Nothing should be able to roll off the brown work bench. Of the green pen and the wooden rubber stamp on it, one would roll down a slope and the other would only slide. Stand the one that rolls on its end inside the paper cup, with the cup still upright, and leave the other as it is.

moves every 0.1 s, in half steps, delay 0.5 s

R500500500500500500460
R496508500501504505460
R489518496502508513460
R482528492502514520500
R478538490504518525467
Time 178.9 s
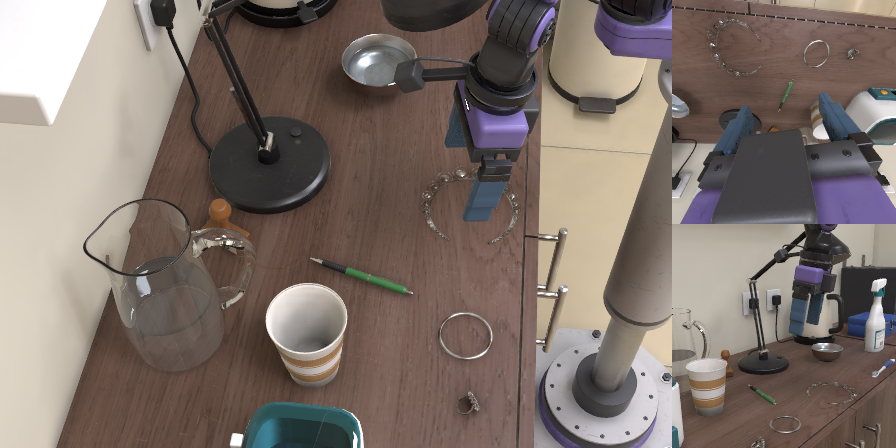C555 R526704409484599499511501401094e569605449

R477542489504518528500
R478542487505518526500
R478540487503520527500e475528441
R478544487503520530500e475538436
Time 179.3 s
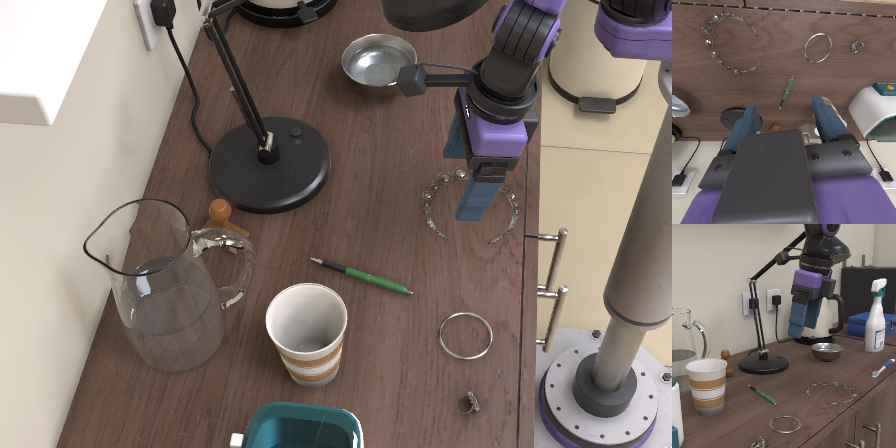C555 R523707409476597502504503400054e568605445

R477548489503520530500
R475550487502522532500
R476550490502522532500
R478550494503522530500
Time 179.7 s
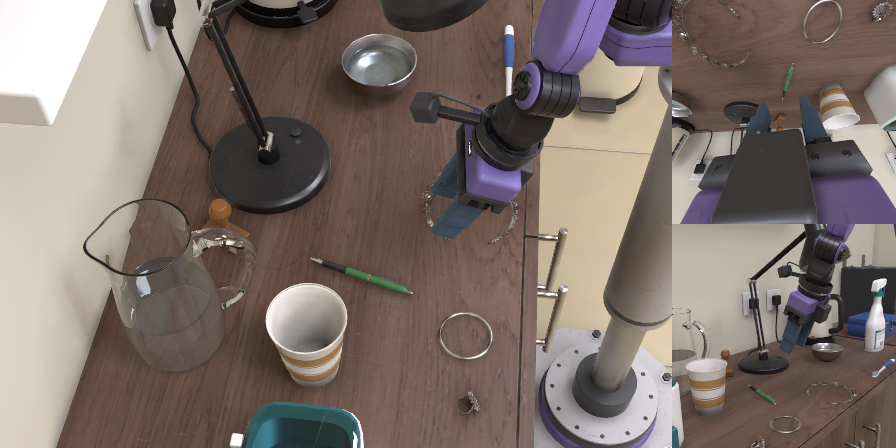C555 R518717406457590510490506401043e562609432

R479546497503520530500
R481540500504518525500
R486532501502514520500
R490520501502510513500
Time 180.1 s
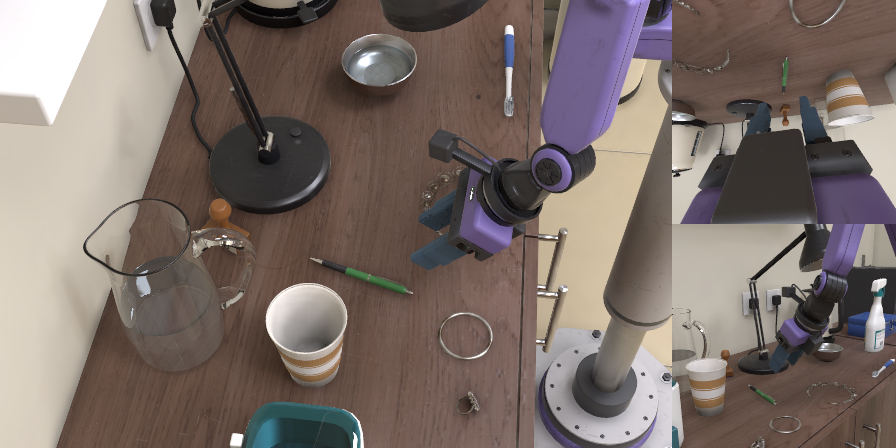C555 R512729403439576522471504404043e558621415

R495510501502504508500
R499504502
hold
R500500500
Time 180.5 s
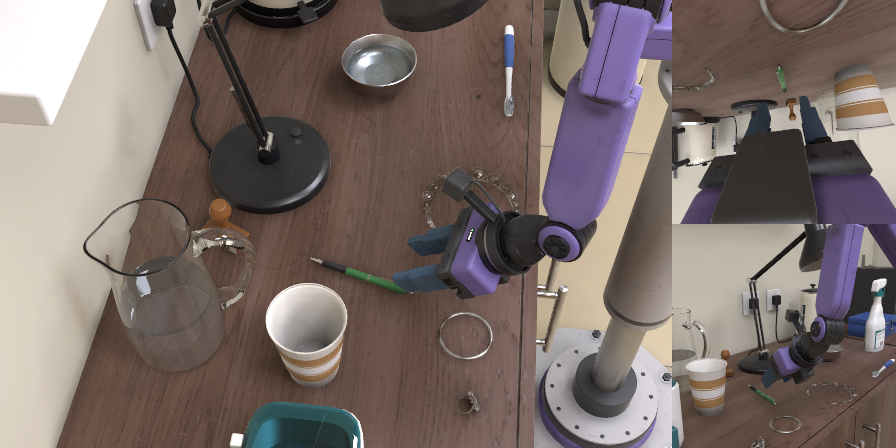C555 R509737403430564531460501408043e555635402

hold
hold
R491522504
R483542509498502499500
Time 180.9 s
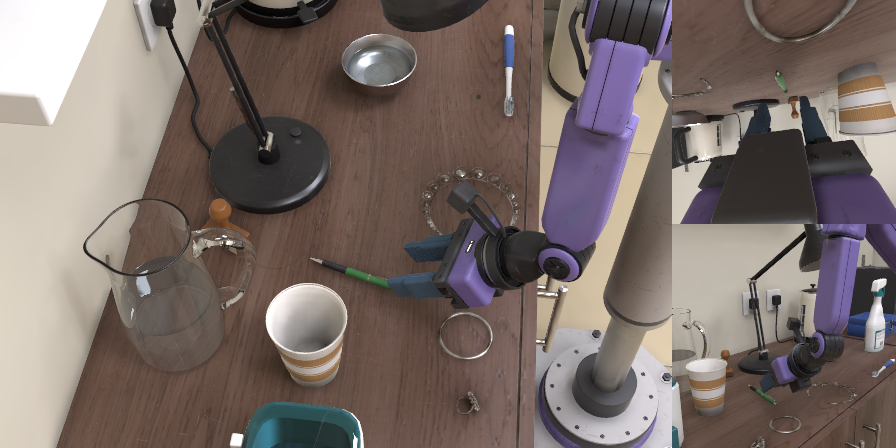C555 R508738403428561533458500409043e555638400

R482544510
R486538508
R491526504
R495512501
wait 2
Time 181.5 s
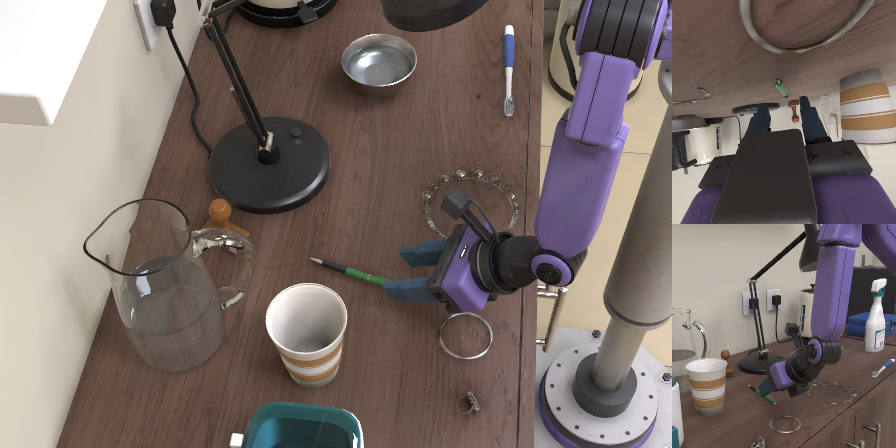C555 R506744405429562534457500410043e552644399

R500500500500500500460
R500500500500500500460
R500500500500500500460
hold
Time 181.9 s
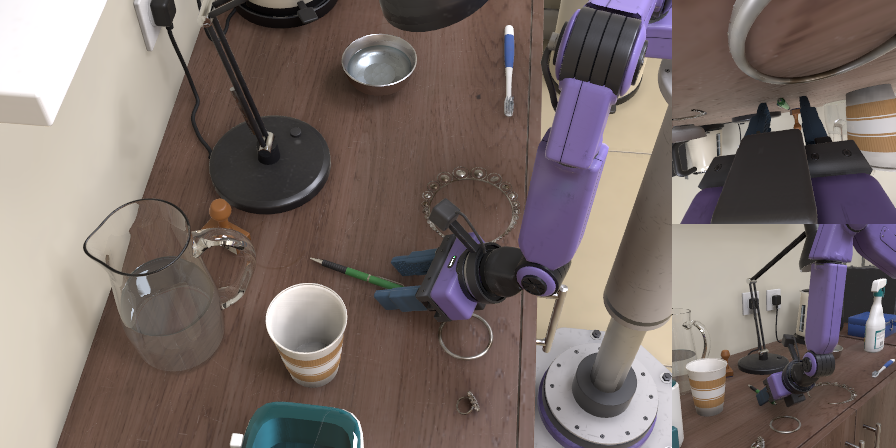C555 R504749406429562534457500410043e550647398

R500500500500500500468
hold
R500496500
R500476500497500501500
R498450499494502503500
R496426495482504508500
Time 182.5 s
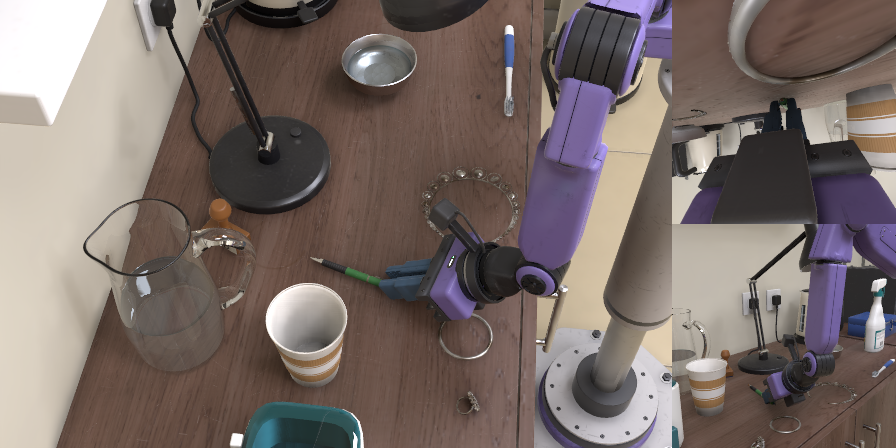C555 R504749406429562534457500410011e550647398

R494410494471508511500
R493410491466510510500
R492416490464510509500
R489422487465508507500
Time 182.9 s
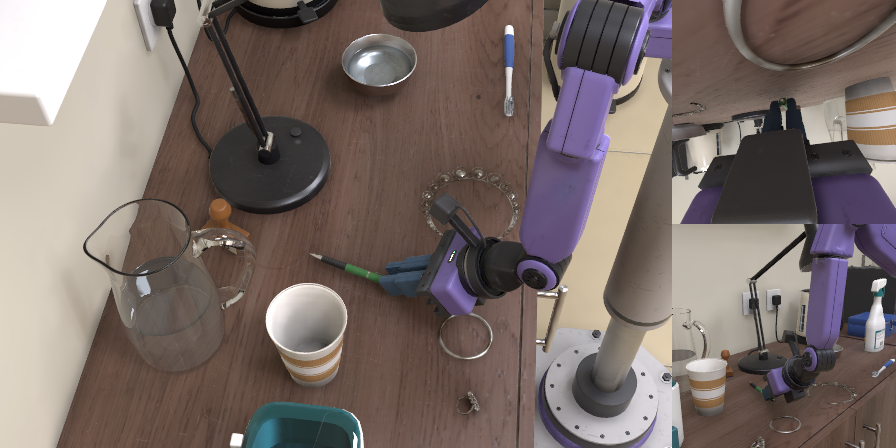C555 R504743405428562532457497410011e551642401

R486426485464508506500
R484432484463510504500
R484438484464510502500
R482442483463512499500
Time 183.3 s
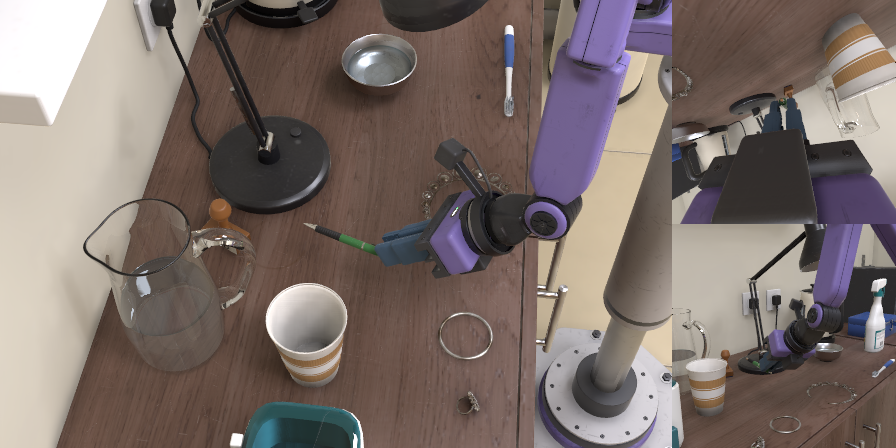C555 R503724404426563521452472417011e556625415

R480448479463512496500
R479452476465510496500
R478458478466512494500
R478464478465512493500
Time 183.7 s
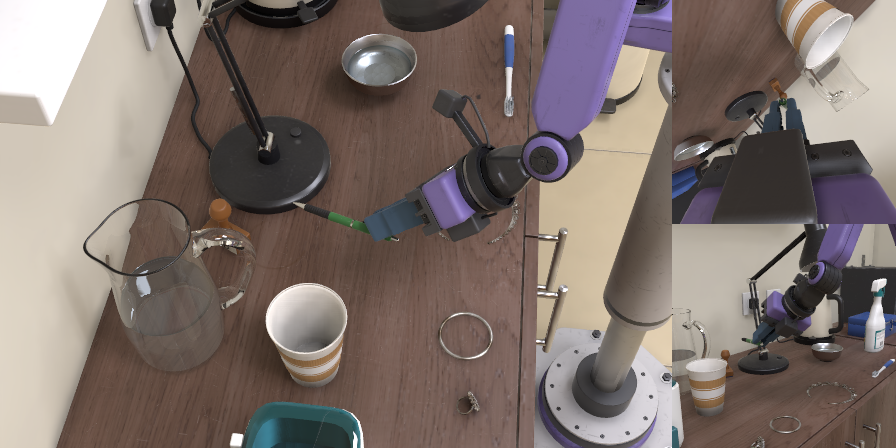C555 R499709400425565509448449431011e560616428

R478466475464512490500
R476472474466514487500
R476476474468514488500
R476482474469514486500
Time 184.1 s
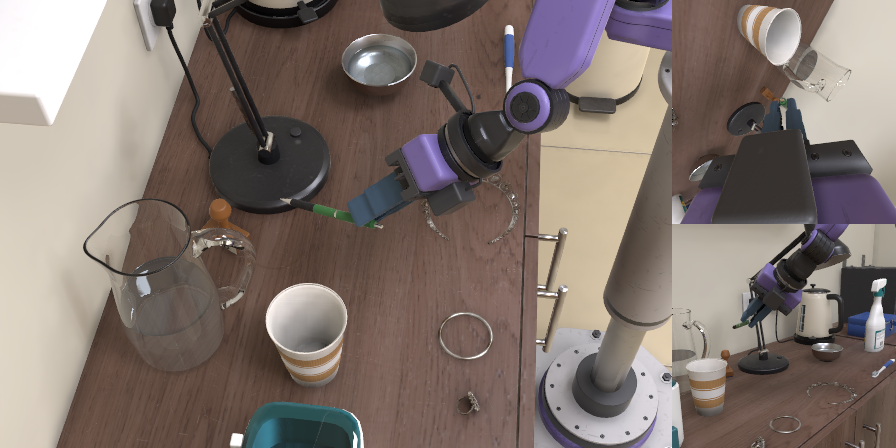C555 R495698395428569497440435452011e562611437

R476486474470514484500
R476490474471516483500
R478492475472516481500
R479496476473516479500
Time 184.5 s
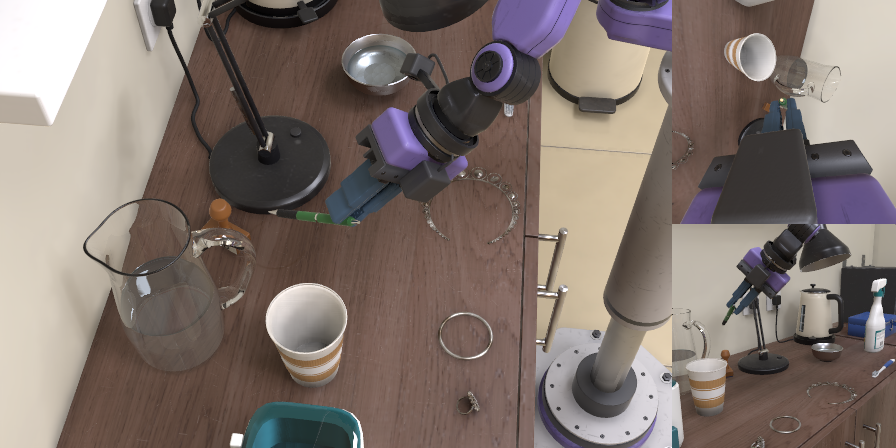C555 R490692390433573486431431477011e561610441

R480500479474518478500
R483504481477518477500
R487506483478520475500
R490508485480520474500
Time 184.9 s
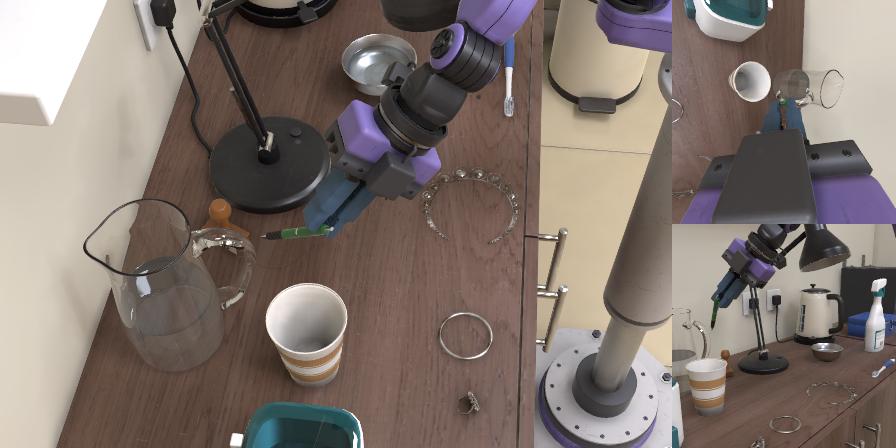C555 R484689384440577477421439500011e558610440

R493508489480524474500
R496506495476538474500
R498502499470552476500
R500500500470558476500
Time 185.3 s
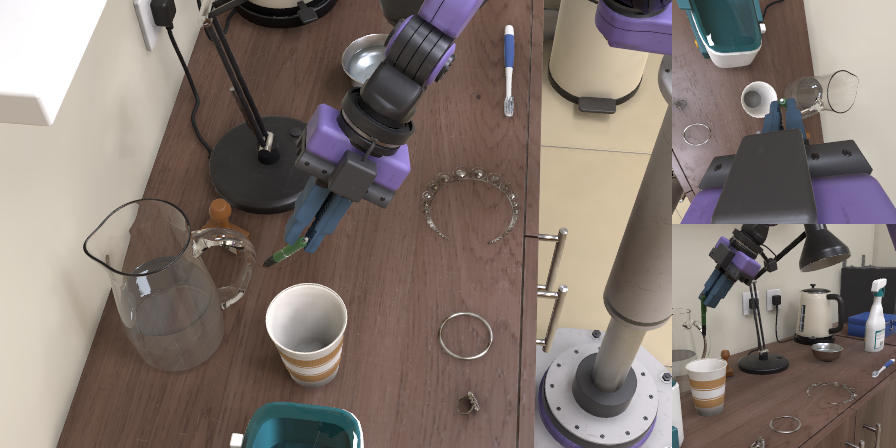C555 R481690380451581470413456522011e553612438

R500500500474556478500
R500500500480542483500
R500500500487526490500
R501500498493512496500
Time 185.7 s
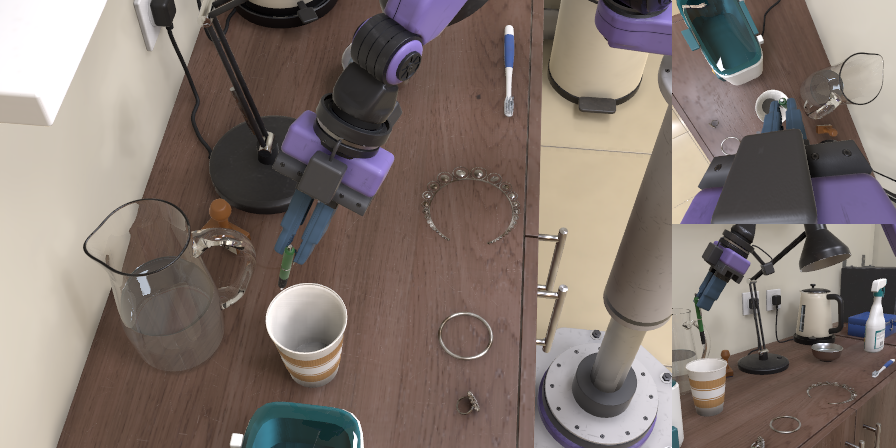C555 R479691379458584467417479553011e550614437

hold
hold
R503524499
R504550498
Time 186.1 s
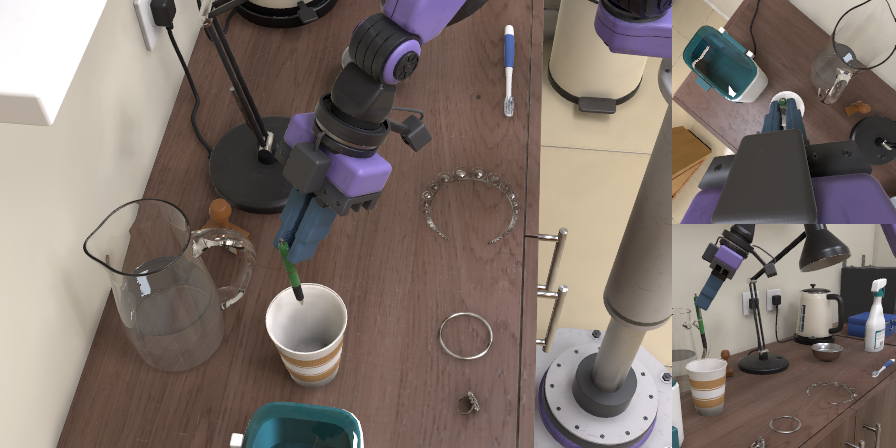C555 R479691378458584467438499578011e550613436

R503568495
R502578497
R501582498e472532477
R501580498e470534476
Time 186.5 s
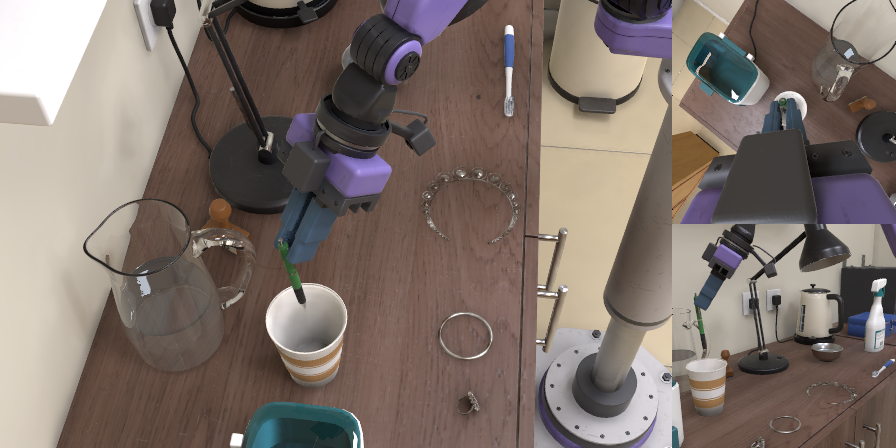C555 R480693378458584467439500579011e549613436

R501568498e475530476
R503552499
R502532501
R500516500
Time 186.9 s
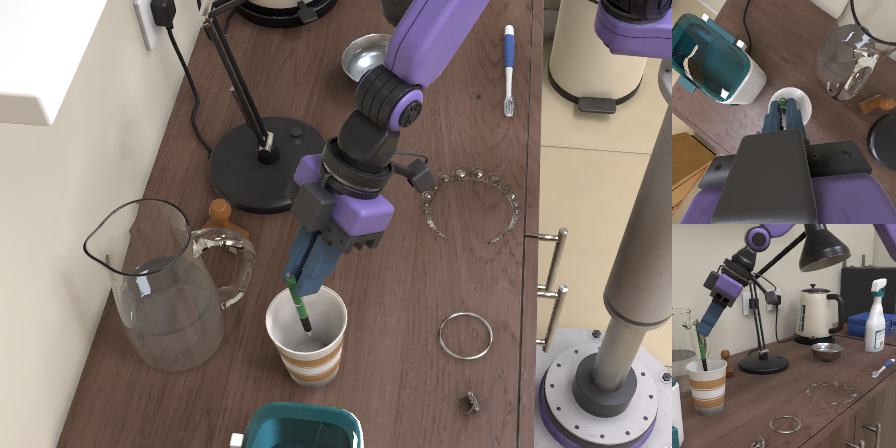C555 R480710378458584467439500579011e544619431

R500508500
hold
hold
hold
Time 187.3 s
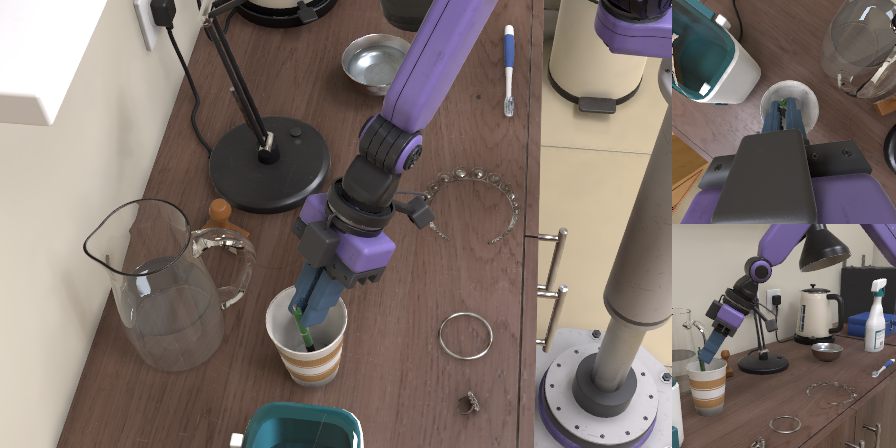C555 R480721377458584467439500579011e539624426

R500500500500500500525
hold
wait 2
R502488501
R504466505
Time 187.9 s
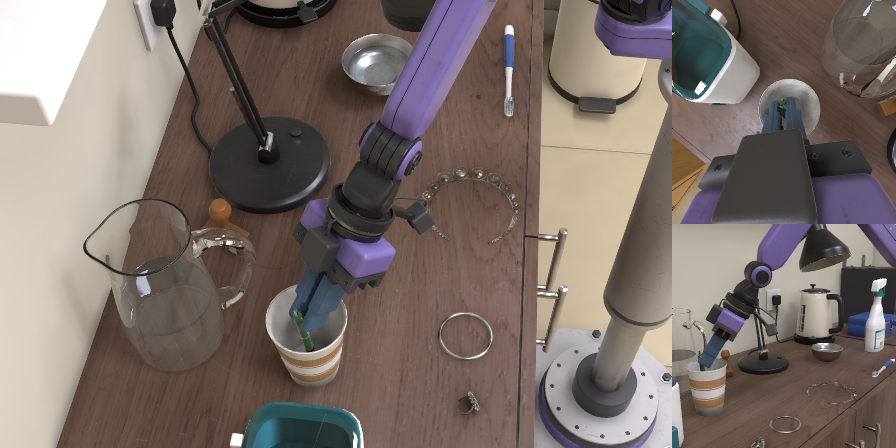C555 R480722377458584467439500579011e539624426

R511446509
R520434514
R527430521
R531430525
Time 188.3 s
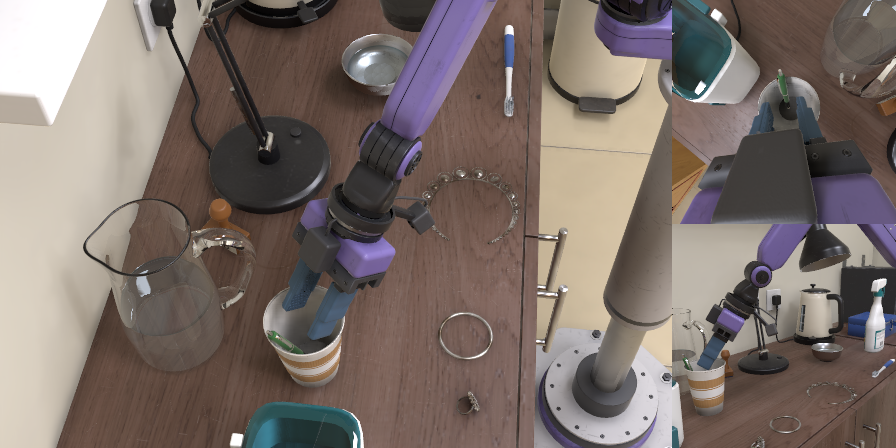C555 R480722377458584467439500579036e539624426

R531442525
R526458520
R513476513
R507492504
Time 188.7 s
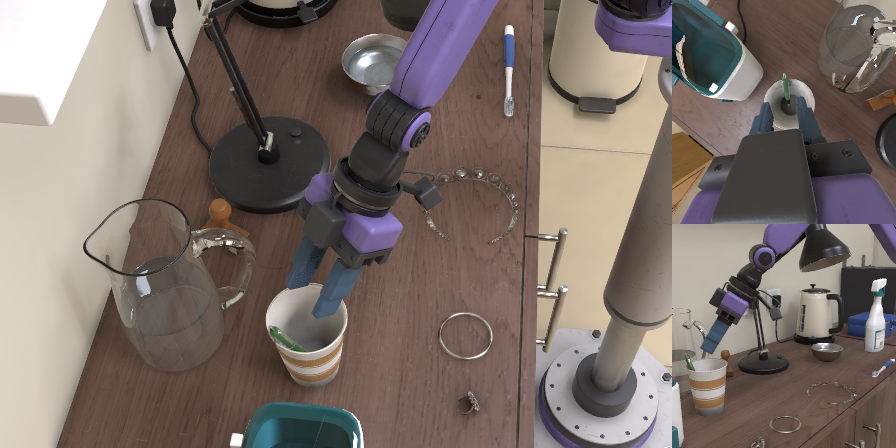C555 R484710380458584467438500579036e547616434

hold
hold
hold
hold
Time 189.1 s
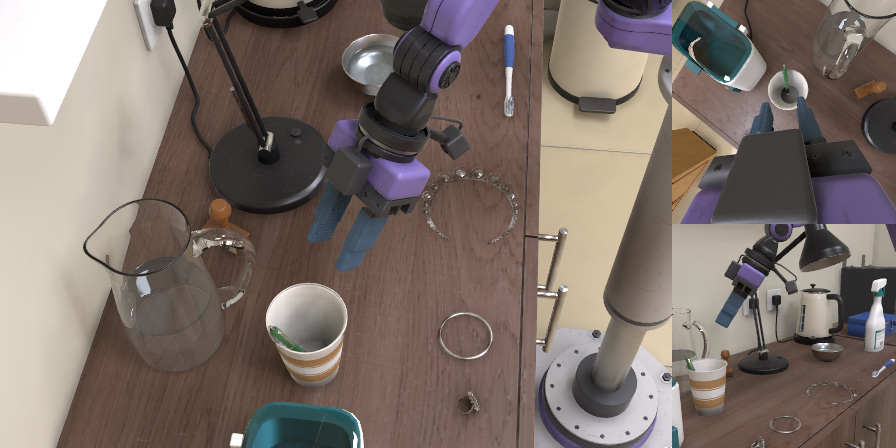C555 R490698385457584467439500579036e555611441

hold
hold
hold
hold
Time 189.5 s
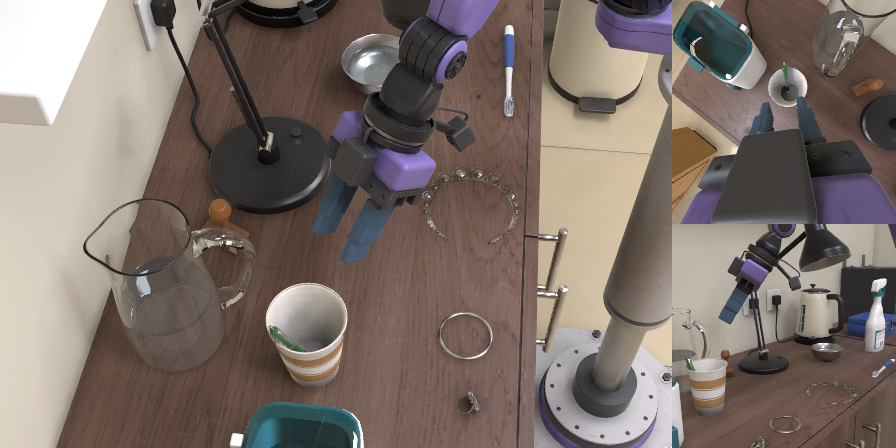C555 R490698385458584467439500579036e555610441

hold
hold
hold
hold
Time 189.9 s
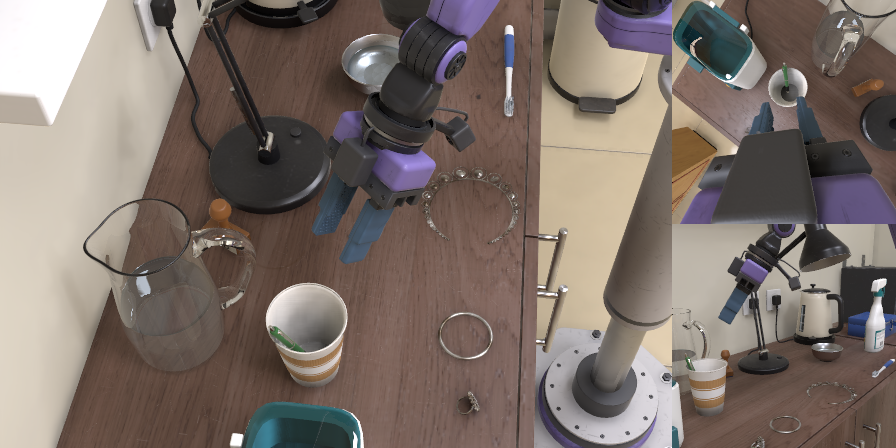C555 R490698385458584467439500579036e555610441

hold
hold
hold
hold
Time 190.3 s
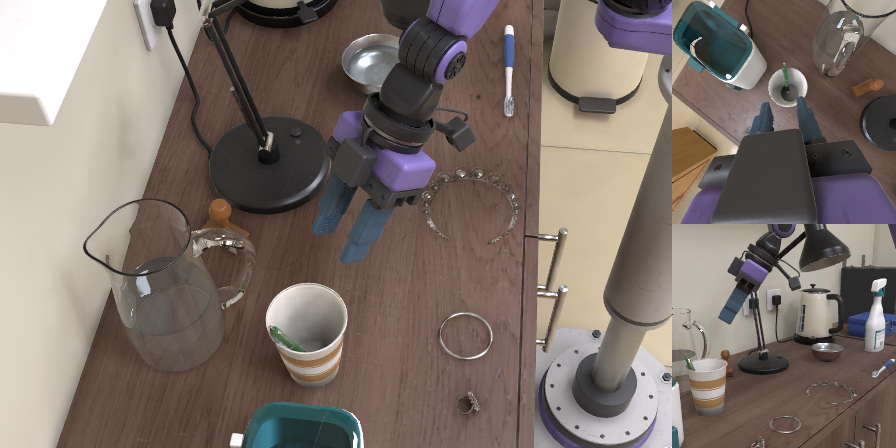C555 R490698385458584467439500579036e555610441

done
